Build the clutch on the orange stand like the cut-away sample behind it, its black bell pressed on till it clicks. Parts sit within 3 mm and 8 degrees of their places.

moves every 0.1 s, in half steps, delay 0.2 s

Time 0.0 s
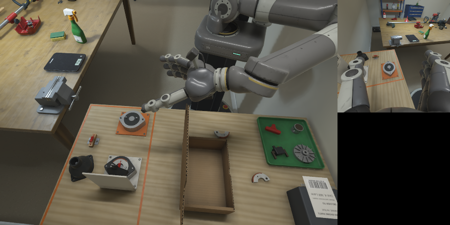C555 R492599345413539528530499595152t500408676i530590678m500590678r470590678e633569384

hold
Ri500503499r500503499
Ri500513494r500513494
Ri500520490r500520490
Ri500528482r500528482
Ri500522485r500522485
Ri500515489r500515489
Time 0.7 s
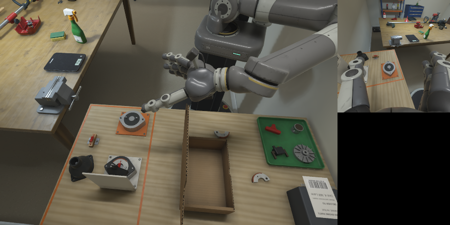C555 R492599345413539528530499595152t500408676i530605672m500590678r470605672e633569384

Ri500508494r500508494
hold
Rt500501500m500499500
R501494502t500509500m500491500
R502486503t500512500m500488500
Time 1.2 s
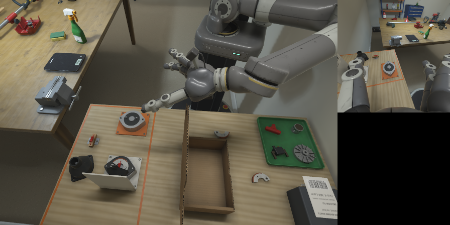C555 R492599345413540528530499595152t500407676i530624658m500590678r470624658e633569384

R504480505t500511500m500489500
R505478506499500498500t500509499m500490499
R509472506t500508499m500489499
R517460502498500497500t500507500m500489500
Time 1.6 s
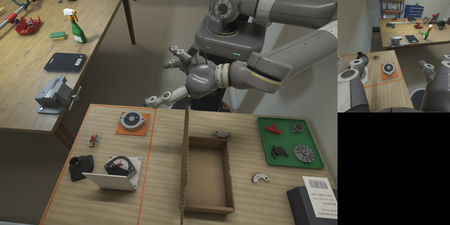C555 R493596346413540528530499595135t500419676i530623658m500577679r470623658e633567385

R528450494495498494500t500507500m500488500
R539444486493498490500t500507500m500488500
R550450477492498489500t500507500m500488500
R559462465490496483500t500508500m500488500e500442533
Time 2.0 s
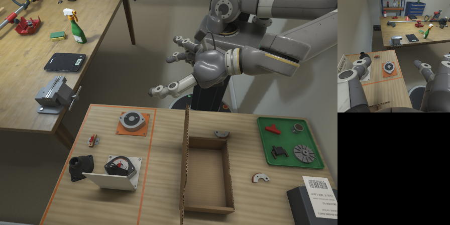C555 R498587346414544526529501596113t500427676i530623658m500564678r470623658e635561388

R566476461490492480500t500508499m500488499e496438535
R566488461492490476500t500509500m500488495
R564500462492488473500t500510500m500488489
R562510463493484470500t500510500m500487483
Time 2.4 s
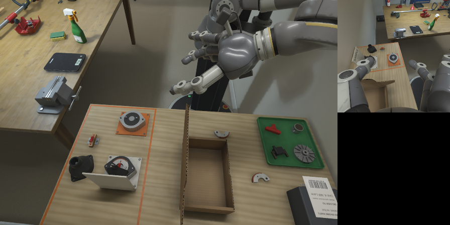C555 R512579338420557518525504597090t500436676i530623658m500549678r470623658e635549396

R563516467493482470500t500510500m500489487
R561520471493480470500t500509499m500490492
R558524474492480469500t500511493m500490498
R555528476492478469500t500512488m500494499e473436540
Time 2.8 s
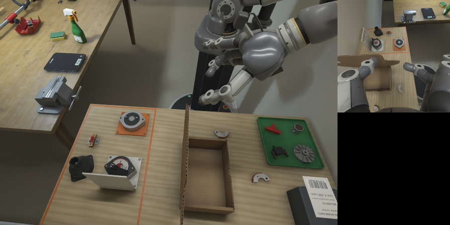C555 R526582330432573505514505599064t500446676i530623658m500533661r470623658e633537404

R554530479490476470500t500512485m500495500
R554534482488476471500t500513487
R554538485488476471500t500510492
R551540484488476471500t500508496
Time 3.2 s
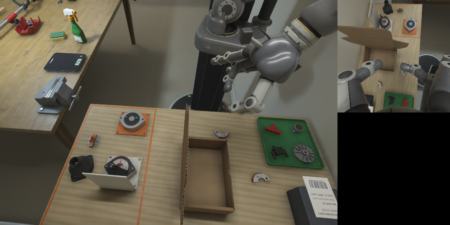C555 R539589324451587490498511599041t500461664i530623658m500525660r470623658e628524412

R549542486487476472500t500505499
R549544488485476474500t500505501
R549550488484478475500t500504501
R548554487485478476500e431446515
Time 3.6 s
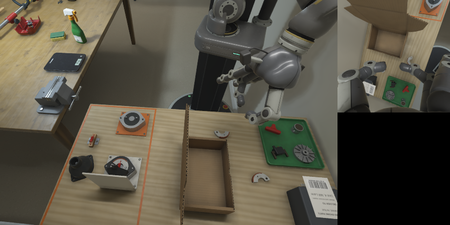C555 R551599320473593474483522596031t500470657i530623658m500524660r470623658e621513420

R548556487486480478500e424448502
R545560486486482478500e426458491
R544562485486486481500e432472476
R542564483488492484500
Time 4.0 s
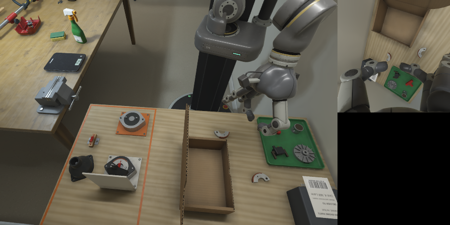C555 R563611317494592462474535590028t500473658i530623658m500524660r470623658e607502422

R537566480496496488500
R535570474507498492500
R532570466520498497500
R525566464530498503500
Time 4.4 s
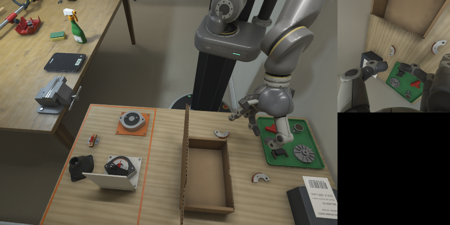C555 R572626313506590457473543586027t500474658i530623658m500524660r470623658e598500414

R518564464534500505500
R514562462535500506500
R508560461532500506500
R505556464526500505500
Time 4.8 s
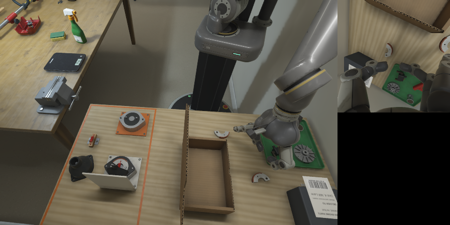C555 R578640305504598479472521594027t500474658i530623658m500524660r470623658e610516397

R502550473520498503500
R500542483512500503500
R500532490506500501500
R501522494
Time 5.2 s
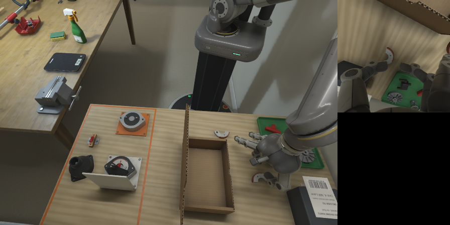C555 R579653298500600498471502596027t500474658i530623658m500524660r470623658e612534380

R497514500500500500500
hold
hold
hold
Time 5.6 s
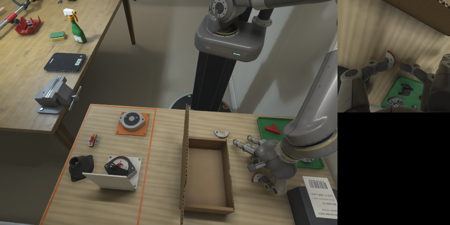C555 R578657297500600501471499596027t500474658i530623658m500524660r470623658e612540377

R500500500
R503506498500502500500
R505514496500504500500
R503518498500504500500
R500518500t500503500m500496500
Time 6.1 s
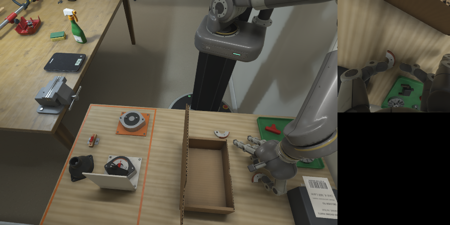C555 R579658297500600500472500596027t500474658i530623658m500524660r470623658e612540376

R500514500t500504500m500495500
R500510500m500495500
Rt500504500m500495500
Rt500503500m500495500
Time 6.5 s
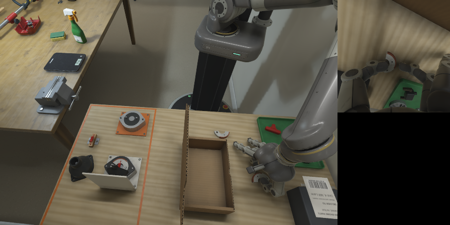C555 R579661297500600500473500596023t500475658i530623658m500522660r470623658e613543375

Rt500503500m500495500
Rt500504499m500495500
Rt500504499m500495500
Rt500500499m500499499
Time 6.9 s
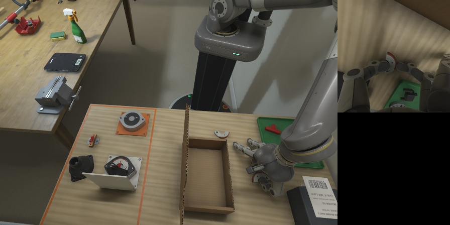C555 R579662297500600500473500596014t500479658i530623658m500516660r470623658e613543375

Rt500504497i500499500m500493496r500499500
Rt500508494i500496504m500486491r500496504
Rt500512493i500492506m500482489r500492506
Ri500492506r500492506
